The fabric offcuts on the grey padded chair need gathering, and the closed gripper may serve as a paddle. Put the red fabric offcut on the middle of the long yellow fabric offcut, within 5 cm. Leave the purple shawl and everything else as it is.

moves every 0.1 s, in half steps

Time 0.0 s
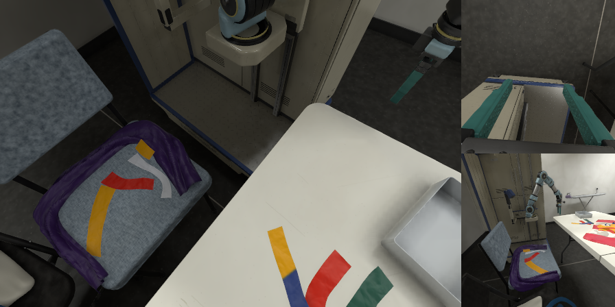C562 R603616350499600499433499426080e540491371

R500498500500500500472
R489490501500504500500
R473478501500510500500
R454462499500520500500
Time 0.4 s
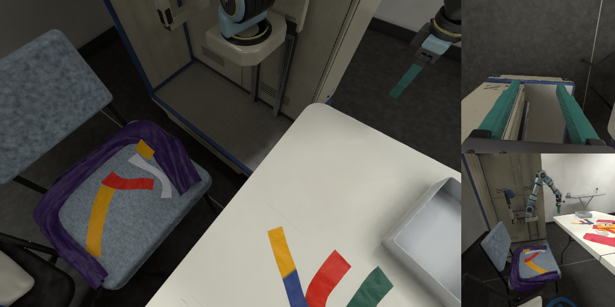C562 R599612350499600499429499430053e537489373

R436450497500526500500
R420446497500532500500
R407446497500534500500
R404448494500536500500
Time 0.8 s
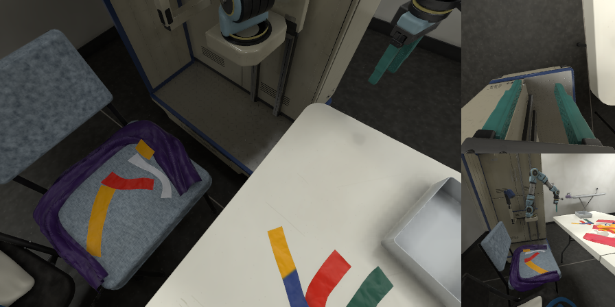C562 R580601349500600499414499450052e523482386

R401450495500536500500
R398456492500536500500
R395464490500536500500
R394470488502536501500
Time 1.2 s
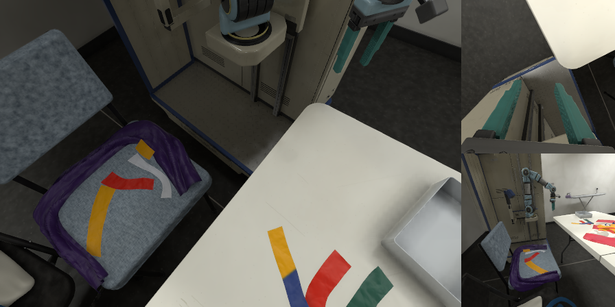C562 R560593348500600499404500472052e511479405

R394474488502536501500
R393480486500536500500
R392484484500536500500
R390490483500536503500
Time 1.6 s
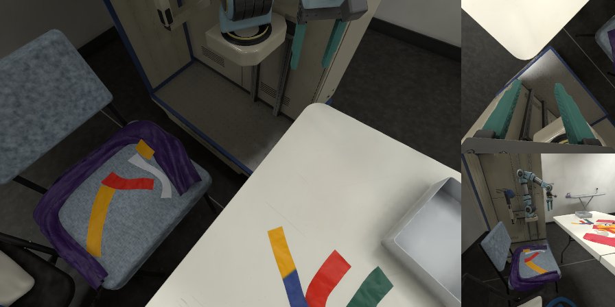C562 R534588345501600500400501504052e506480418

R390494480500534503500
R390500480499534502500
R388506479499536502500
R390510477500536503500
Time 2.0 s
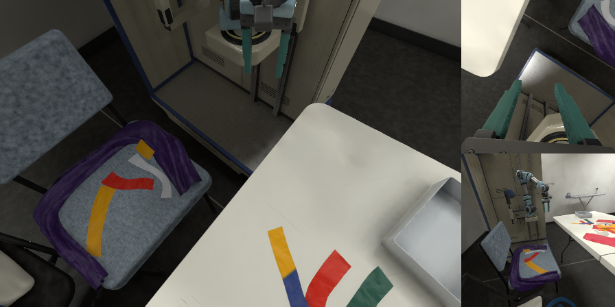C562 R510589341501600500405501530052e506480421

R390514477500536503500
R391518476500536503500
R392524474500536503500
R392530474500536503500
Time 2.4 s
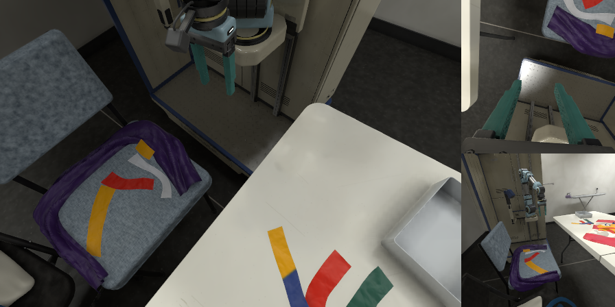C562 R486593337500600500417500555052e506479411

R393532473499536502500
R395536471499538502500
R397540471500538503500
R399546472500536503500
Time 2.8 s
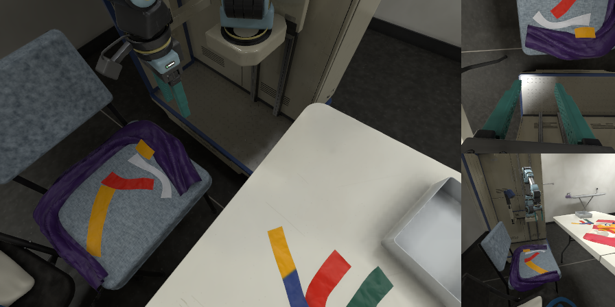C562 R464601331500600500436500576052e502480393

R402550472499536502500
R405554472500536500500
R407556471502536501500
R412560469500536503500
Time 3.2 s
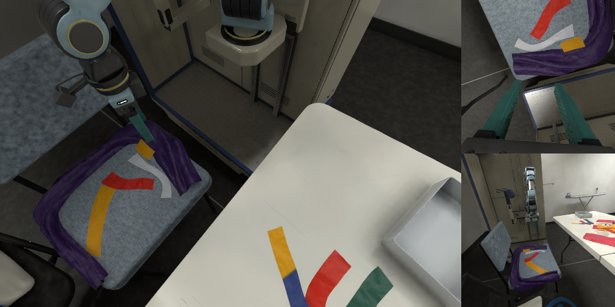C562 R443614325500600501459499591052e493486371

R416564470499536502500
R420568469499536502500
R423572468499536502500
R431570470499532502500
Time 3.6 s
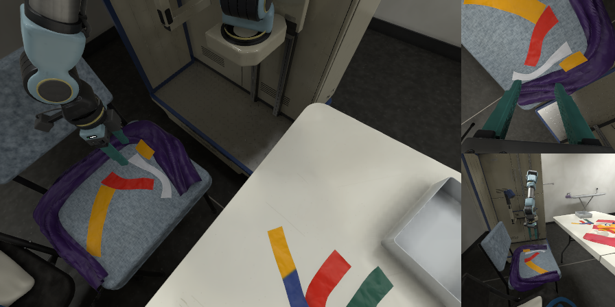C562 R426629319500600501485500599052e480498352

R443564475499528502500
R458552479500524500500
R471538484500518500500
R484522492499510502500
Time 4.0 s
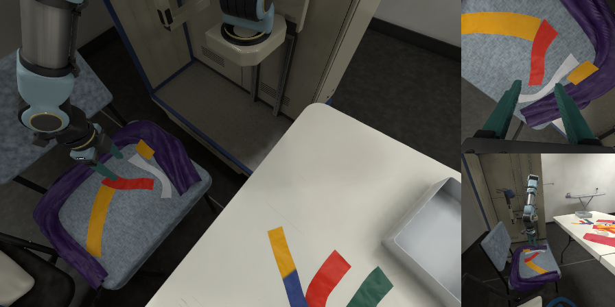C562 R417640315500600501501499600052e472509342

hold
R498500499
hold
hold
R497508500
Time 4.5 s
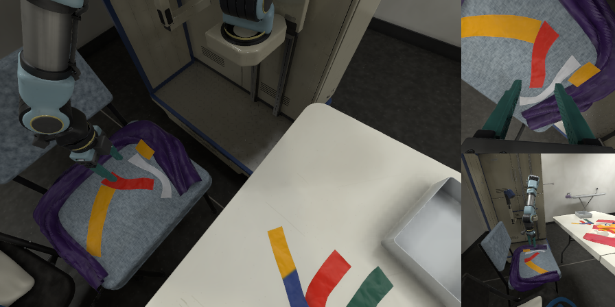C562 R417641314500600500502500600052e471510342

R492522501500502500500
R484540500
R480556499500502500500
R480566499500502500500
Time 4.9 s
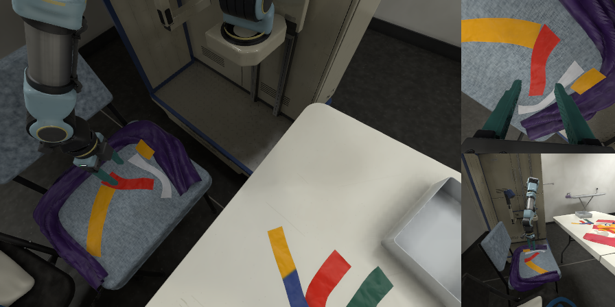C562 R414649314500600501503499600052e466516338

R480570499500504500500
R484566497
R490554500
R494538501
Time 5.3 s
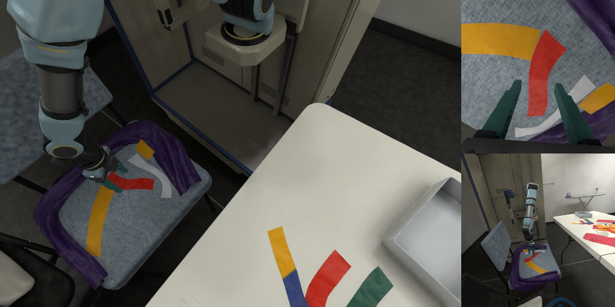C562 R411664314500600501505499600052e459526334

R499524502
R499512502
hold
hold
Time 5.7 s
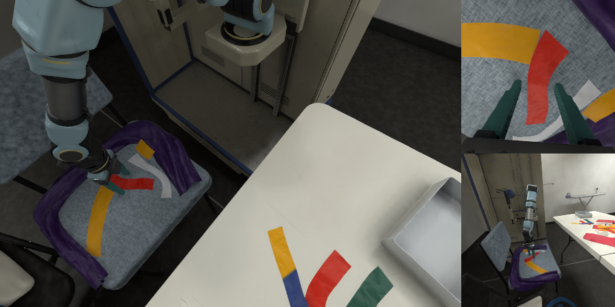C562 R410667314500600500505500600052e457529334

hold
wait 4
R503502500497504500500
R504508498497506500500
R501510498500504500500
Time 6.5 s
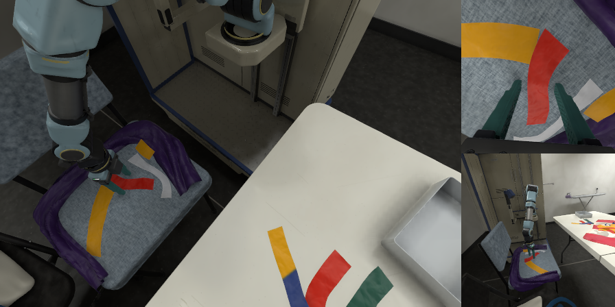C562 R411668314500600499507501600052e456529334

R501508498500504500500
R501504498
R500502500
R500502500
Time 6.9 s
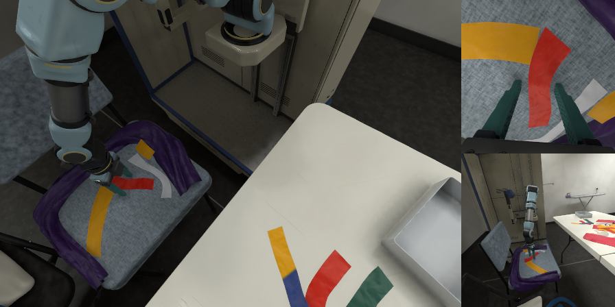C562 R411670314500600499509501600052e456530333

hold
hold
hold
R499502502
R499504502
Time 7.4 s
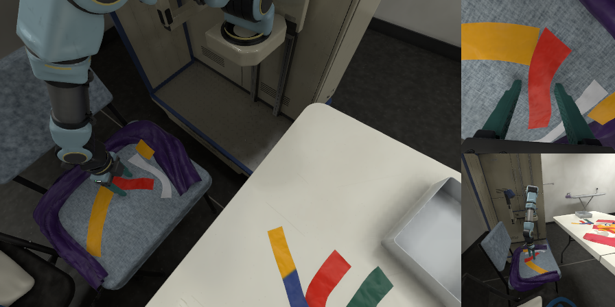C562 R411670314500600499509501600052e456531333

R502504501
hold
hold
R502504501500500500493
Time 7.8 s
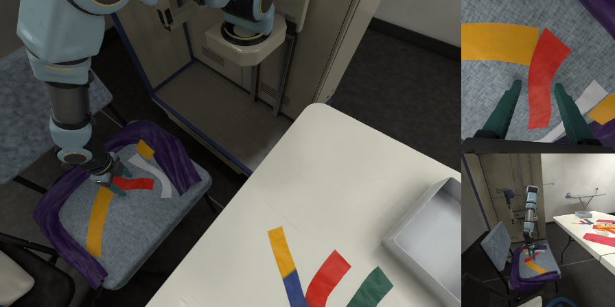C562 R411670314500600500509500600052e456531333

hold
hold
hold
hold
hold
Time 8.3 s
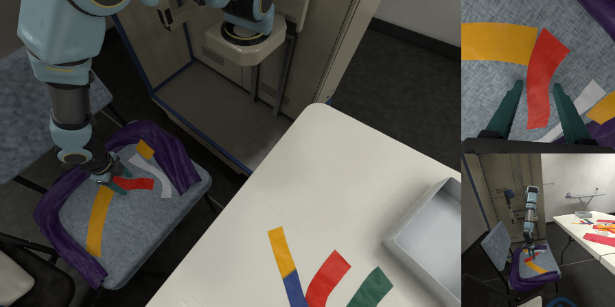C562 R411670314500600501509499600045e456531333

R501502496497500500493
hold
R501502496497500500493
hold
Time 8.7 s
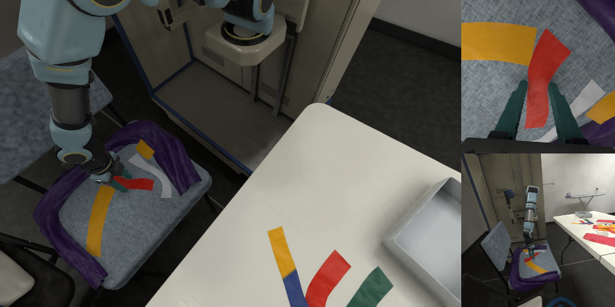C562 R411670315500600501509499600035e456531333

R502502494497500500493
hold
R501502496497500500493
hold
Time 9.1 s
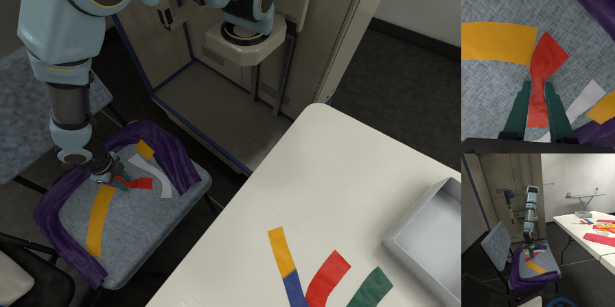C562 R411670314500600501509499600020e456531333

R501502496497500500493
hold
R501502496497500500495
hold
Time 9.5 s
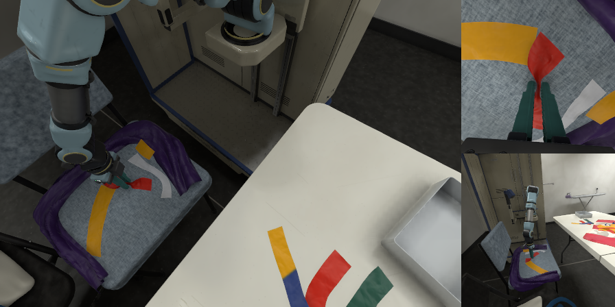C562 R411670314500600500509499600008e456531333

R501502496497500500497
hold
R501502496499500502497
hold
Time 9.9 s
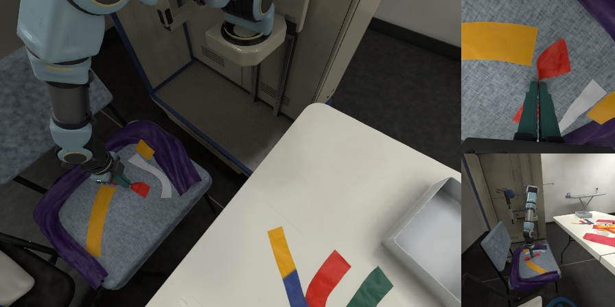C562 R411670314500600500509500600002e456531333

hold
R500504497498500499504
hold
hold
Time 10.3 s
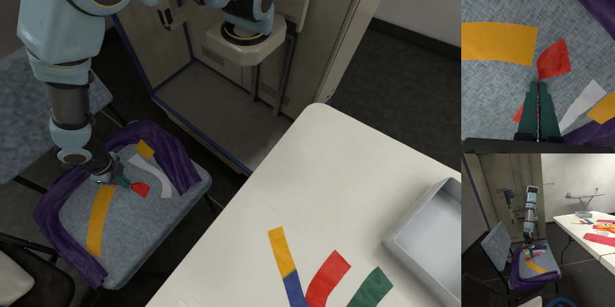C562 R411670314501600500509499600002e456531333

hold
hold
hold
hold
R501482496497502500500
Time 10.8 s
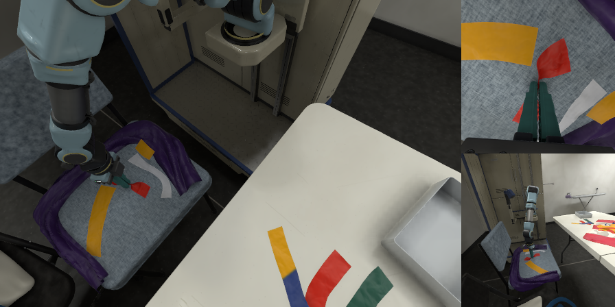C562 R411670314500600500509500600002e456531333

R498462493497506500500
R493452489500516500500
R490452484500526500500
R485454475500532500500
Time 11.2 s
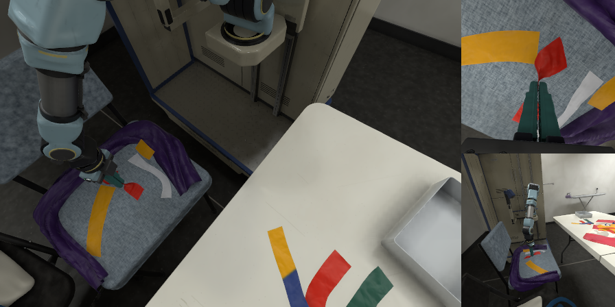C562 R409662311500600499521501598002e460526333

R478458467500534500500
R474468459500534500500
R471478456500532500500
R471490453500532500500
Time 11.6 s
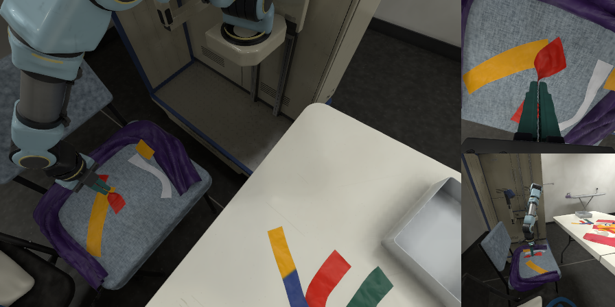C562 R404655303500600500545500589002e464529329

R471498453497534500500
R473512455497534500500
R471522456500532500500
R476532460500532500500
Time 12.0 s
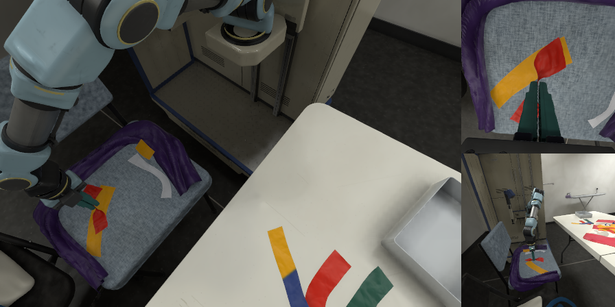C562 R397657293500600500566500575002e463539324

R481538469499532502500
R488540480499528502500
R492538488497522500500
R494530495497512500500
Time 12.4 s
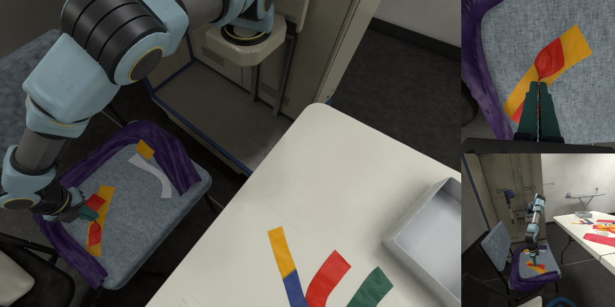C562 R394666288499600500581501559002e461549320

R497522500500504500500
R500510500
R500502500
hold
